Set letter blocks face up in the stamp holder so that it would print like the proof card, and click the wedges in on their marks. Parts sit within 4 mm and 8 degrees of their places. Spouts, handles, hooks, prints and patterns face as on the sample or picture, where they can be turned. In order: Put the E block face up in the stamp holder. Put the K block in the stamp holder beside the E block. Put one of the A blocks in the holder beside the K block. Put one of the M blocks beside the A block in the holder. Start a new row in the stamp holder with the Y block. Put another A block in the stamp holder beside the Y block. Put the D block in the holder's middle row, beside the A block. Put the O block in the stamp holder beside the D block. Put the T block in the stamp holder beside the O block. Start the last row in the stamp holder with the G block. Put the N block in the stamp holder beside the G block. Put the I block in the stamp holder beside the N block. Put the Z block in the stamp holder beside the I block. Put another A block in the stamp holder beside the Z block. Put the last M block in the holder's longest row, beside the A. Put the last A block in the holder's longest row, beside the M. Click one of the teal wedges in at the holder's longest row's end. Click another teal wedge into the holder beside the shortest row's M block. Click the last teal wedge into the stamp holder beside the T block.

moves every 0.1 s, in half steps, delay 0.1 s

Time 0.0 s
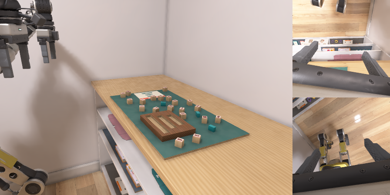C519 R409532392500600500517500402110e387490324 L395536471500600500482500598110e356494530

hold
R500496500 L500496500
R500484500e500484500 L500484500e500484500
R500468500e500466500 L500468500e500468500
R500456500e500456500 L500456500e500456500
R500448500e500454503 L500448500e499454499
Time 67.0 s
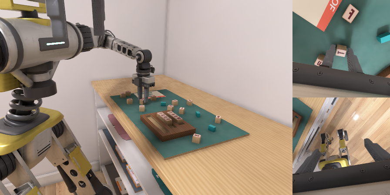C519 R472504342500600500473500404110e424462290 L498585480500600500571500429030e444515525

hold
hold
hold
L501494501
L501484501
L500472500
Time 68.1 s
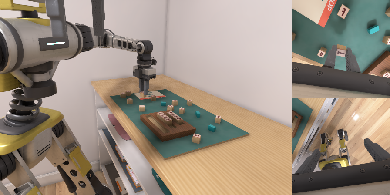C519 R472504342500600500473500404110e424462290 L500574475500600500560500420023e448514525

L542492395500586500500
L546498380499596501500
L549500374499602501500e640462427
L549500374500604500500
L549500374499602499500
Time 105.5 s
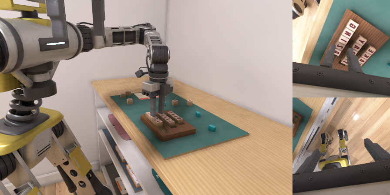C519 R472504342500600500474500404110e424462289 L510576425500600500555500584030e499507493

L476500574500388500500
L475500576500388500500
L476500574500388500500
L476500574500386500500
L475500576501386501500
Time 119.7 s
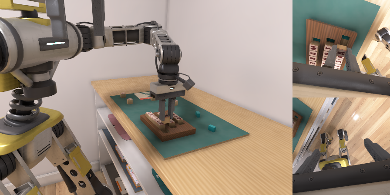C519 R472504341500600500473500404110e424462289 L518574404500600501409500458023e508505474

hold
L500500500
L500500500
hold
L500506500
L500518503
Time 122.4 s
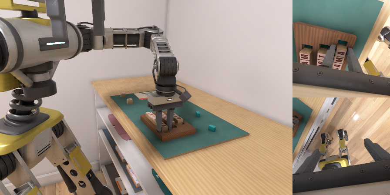C519 R472504342500600500473500404110e424462289 L517583405500600500409500459030e508510474

L500478500500502500500
L503470500500504500500
L520472503500516500500
L542482507500536500500
L570492511500560500500
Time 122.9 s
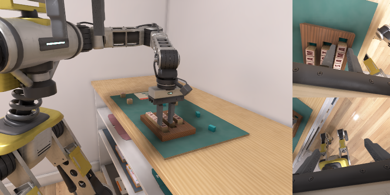C519 R472504342500600500473500404110e424462289 L520576405500600500406500467030e508507475

L590496514500580500500e503494489
L601500517500592500500e505500485
L604500517500594500500
L604502517501594499500
L597506516501588499500
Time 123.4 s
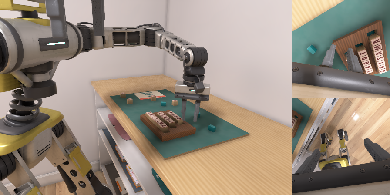C519 R472504342500600500473500404110e424462289 L545576410500600500409500541030e509508470

L587510514500578500500
L558512509500554500500
L530512505500530497500
L510508502500512497500
L504502502
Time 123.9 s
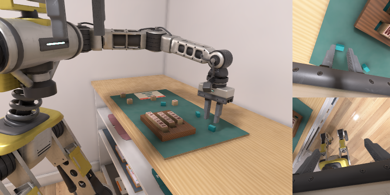C519 R472504342500600500474500404110e424462289 L561578412500600500441500580030e511512463

hold
hold
hold
hold
L500516500
L501532499
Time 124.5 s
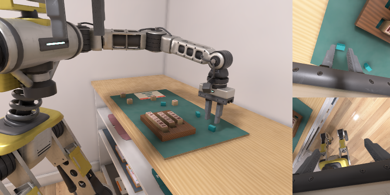C519 R472504342500600500473500404110e424462289 L561578412501600500440500580030e511512463

L501536499
L500528500
L499516499
hold
hold
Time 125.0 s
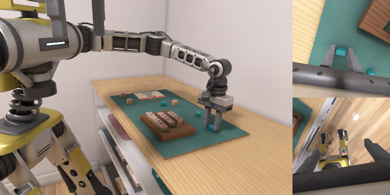C519 R472504342500600500473500404110e424462289 L562585412501600500440500580030e511515461

L500500500
L500500500500500500470
hold
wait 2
L500498500
L500490500
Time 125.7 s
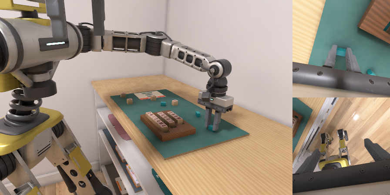C519 R472504342500600500473500404110e424462289 L562585412501600500440500580023e511515461

L500480500
L500466500
L499456499500498500500
L489456497501490501500
L476460495501478501500
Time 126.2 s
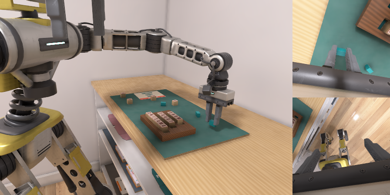C519 R472504342500600500473500404110e424462289 L561576412500600500438500579023e511511463

L452474487500454500500
L427486478499432499500
L412496473500418500500e492482529
L406500470499412501500e495484518
L403502470499408501500e497488511
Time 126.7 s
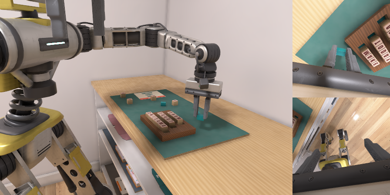C519 R472504342500600500474500404110e424462289 L544572407501600500407501536023e509506469

L403502473499408501500e497490508
L413504475499416501500
L427508478501430501500
L452508484501454501500
L476508492500476500500
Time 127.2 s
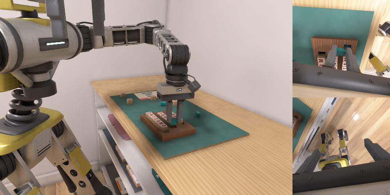C519 R472504342500600500473500404110e424462289 L522574400500600501406501465023e509505469

L490504498499490501500
hold
L500500500
hold
L500502500
L499512501495498510500
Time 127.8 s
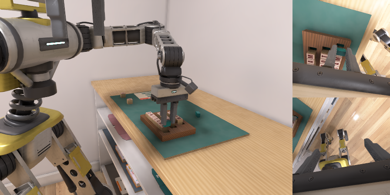C519 R472504342500600500473500404110e424462289 L520575399500600500409500459023e509505469

L498524504492498518500
L501526504492500515500
L501520501495500510500
L503510500
L504506502
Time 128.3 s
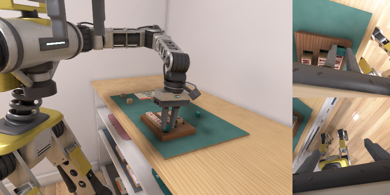C519 R472504342500600500473500404110e424462289 L520580400489599495410488458023e509510471

L504504502
L504506502
L503506500503500492500
L500506500506500486500
L497504500508500485500
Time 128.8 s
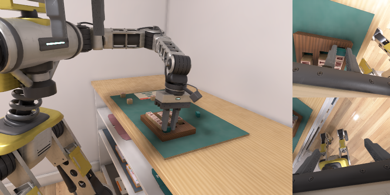C519 R472504342500600500473500404110e424462289 L520581400494600497409493458023e509510470

L496504498506500486500
hold
hold
hold
L500508500
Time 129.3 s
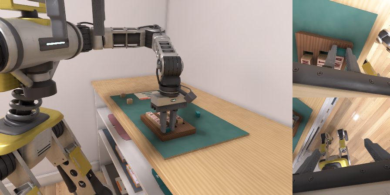C519 R472504342500600500473500404110e424462289 L520582400500600500409500458023e509509469

L500518500
L500520500
L499526501
L499526501
L499526501501500501500
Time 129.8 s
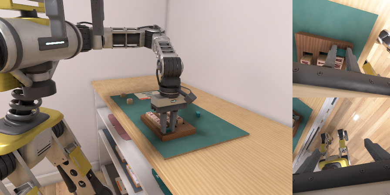C519 R472504342500600500474500404110e424462289 L520583400501600500409500458023e510509469

hold
hold
L497514503
L497504503
L497500503
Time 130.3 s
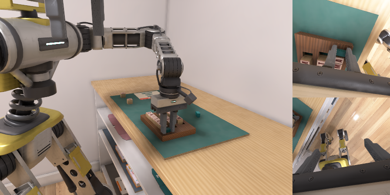C519 R472504341500600500473500404110e424462289 L520583400500600500409500458023e510509469

L499496501
hold
L499496501
L499496501
hold
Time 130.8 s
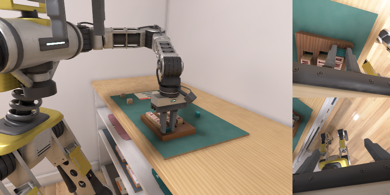C519 R472504342500600500473500404110e424462289 L520582400500600500409500458023e509509469

hold
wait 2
L500486500
L500474500
L500480500
L500494500
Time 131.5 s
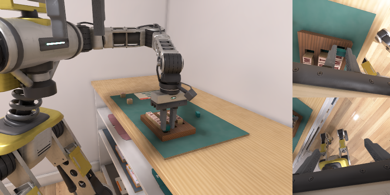C519 R472504342500600500474500404110e424462289 L520578400500600500409500458023e509507469

hold
hold
L501500499505502490500e502486490
L503502500509502480500
L501508499508500482500
L500516500505500490500
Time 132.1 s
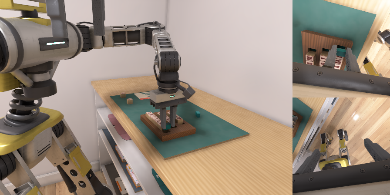C519 R472504341500600500473500404110e424462289 L520578400509600504409510459023e510505467

L497512500
L496506498
L494504497
L496506498
L499508499496500507500
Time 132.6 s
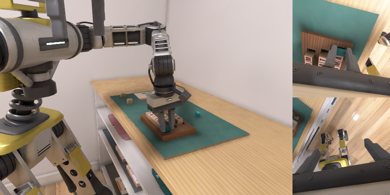C519 R472504342500600500473500404110e424462289 L519581400512599506410513459023e510506466

L500508500493500512500
L501504501492500515500
L504502502494500514500
L504502502497500508500
hold
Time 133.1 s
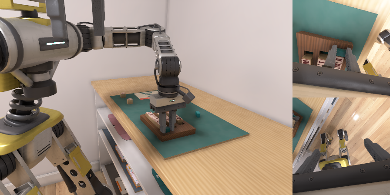C519 R472504342500600500473500404110e424462289 L520582400500600500409500459023e510508469

hold
hold
hold
L501510501
L501522501
L501526501
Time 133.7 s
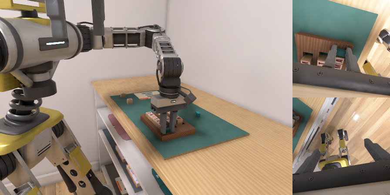C519 R472503342500600500474500404110e424462289 L520583400500600500409501459023e510509468

L501532501
L500532503
hold
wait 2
L501516501
L500506503
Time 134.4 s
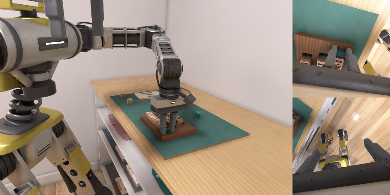C519 R472504342500600500473500404110e424462289 L520583400500600500409501459023e510509468

L501500501
L501496501
L501494501
hold
L500494500
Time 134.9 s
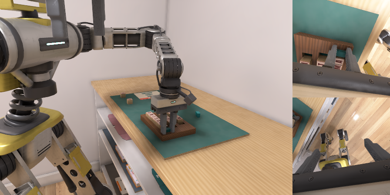C519 R472504342500600500473500404110e424462289 L520583400500600500409500459023e510509469

hold
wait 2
L499496501
hold
hold
L500498500
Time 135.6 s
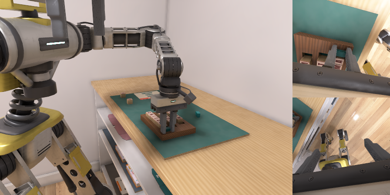C519 R472504342500600500473500404110e424462289 L520583400500600499409500459023e509509469

hold
L500504500
L500508500
L500508500
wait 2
L499504501500500500510
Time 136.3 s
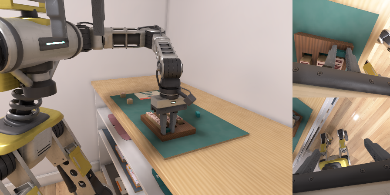C519 R472504342500600500473500404110e424462289 L520583400501600500409501459027e510509468

L499504501500500500507
L499502501
L499494501
L500484500
L500472500
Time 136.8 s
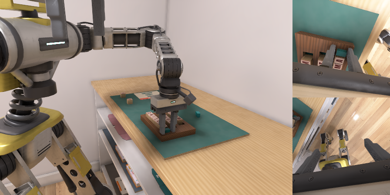C519 R472504342500600500473500404110e424462289 L520582400501600500409500459030e510509469

L504466504500498500500
L516472518500486500500
L530482535500472500500
L553492560500454500500
L574496582500438500500e481496553
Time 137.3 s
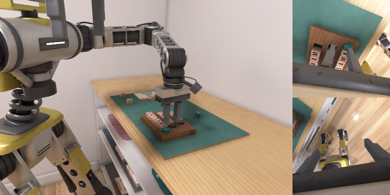C519 R472504341500600500473500404110e424462289 L526576407501600500419501441030e507506475

L583500595500428500500e478496553
L586500598500426500500e479500547
L586502598500426500500e485506533
L585500596500426500500e488504525
L576506587500434500500
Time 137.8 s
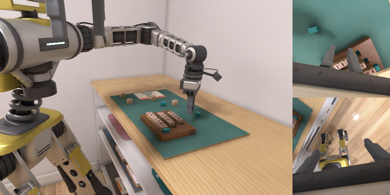C519 R472503342500600500474500404110e424462289 L551576436500600500481500402030e503506487

L566510573501444499500
L544512547501462499500
L523510525501482499500
L508506509500494500500
hold
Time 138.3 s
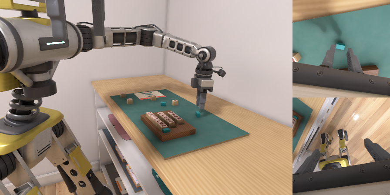C519 R472504342500600500473500404110e424462289 L559578445500600500505500400030e502508487

hold
hold
hold
L500518500
L500532500
L501536501500498500500
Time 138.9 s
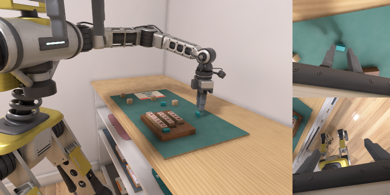C519 R472504342500600500473500404110e424462289 L559582445500600500504500400030e503510486

L501528499
L500516500
L500506500
hold
hold
L500500500500500500470
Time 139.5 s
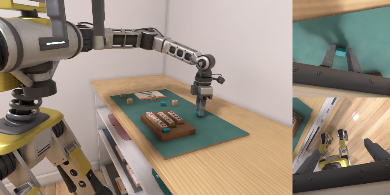C519 R472504342500600500473500404110e424462289 L559586445500600500505500400030e503512486

hold
hold
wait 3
L499498499
L499490499
L500478500
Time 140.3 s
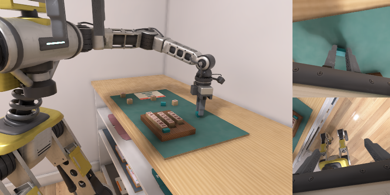C519 R472504342500600500473500404110e424462289 L559585445500600500505500400023e503511486

L500466500
L499458499500502500500
L493456490500512500500
L481460477500528500500
L462474453500554500500
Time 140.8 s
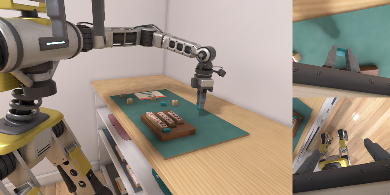C519 R472504342500600500473500404110e424462289 L558575443500600500499500400023e502507487

L444488432501578501500e503488492
L433496414501596501500e509488480
L429500410500602500500e512492475
L435504419500594500500
L446508433499578501500
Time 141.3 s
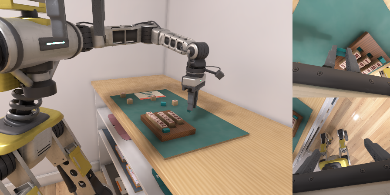C519 R472504342500600500473500404110e424462289 L542573423501600501428501430023e505505482

L463508455499552501500
L481508477500528500500
L492506491
L497502497499502501500
hold
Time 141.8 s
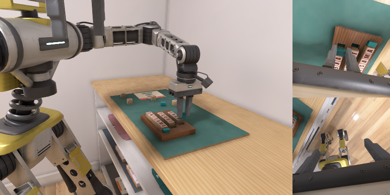C519 R472504342500600500474500404110e424462289 L535575415500600500409501459023e506506479

L501500501500500500500
L501502501501500501500
L500514500495502510500
L497524500492502518500
L499526501492502515500
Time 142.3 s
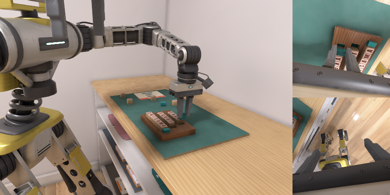C519 R472504342500600500473500404110e424462289 L535577415493600497409493460023e506508479

L500520500495502510500
L503510500
L504504502
L504504502
L504506502
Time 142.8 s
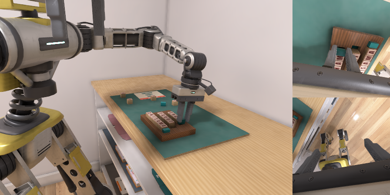C519 R472504342500600500473500404110e424462289 L535580415489599495409488461023e506510478

L503506503503500492500
L501506501506500486500
L497506500508498485500
L497504500506500486500
L499502499503500492500
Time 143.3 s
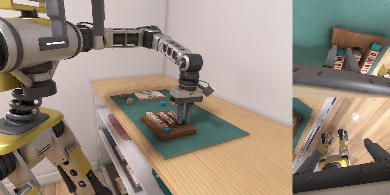C519 R472504342500600500473500404110e424462289 L535582415499600500408499460023e506509479

L499500499
hold
hold
L500510500
L500522500
